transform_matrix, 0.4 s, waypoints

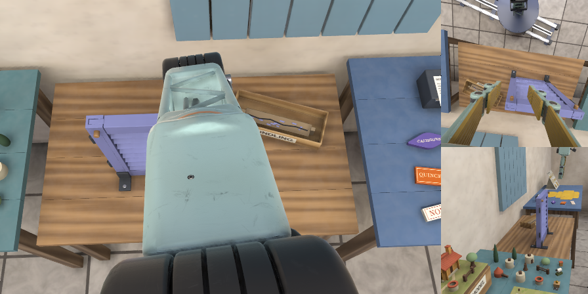R 576 -53 532, 11 -2 -99, 18 98 0, 70. Camera 215 -14 1428, 36 -8 -93, -22 -98 0
matrix: -0.977 0.182 0.113 0.576 0.181 0.983 -0.021 -0.053 -0.115 0.000 -0.993 0.532; gripper: 0.070

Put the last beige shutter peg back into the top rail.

done
